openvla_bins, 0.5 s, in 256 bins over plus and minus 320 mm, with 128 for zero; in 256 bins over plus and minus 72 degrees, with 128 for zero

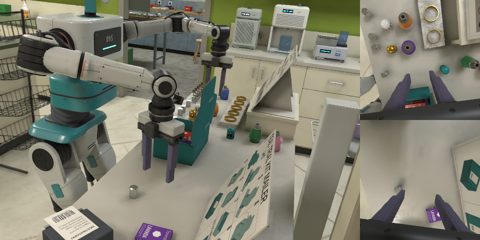R -62 146 932, -8 92 39, 77 30 -56, 79. L 151 -125 1460, -7 92 38, 94 19 -28, 49. Base. Camera 1415, 8 -92 -38

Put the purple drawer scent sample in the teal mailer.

129 144 97 123 197 157 158 128 128 128 128 128 128 98 128 128 128
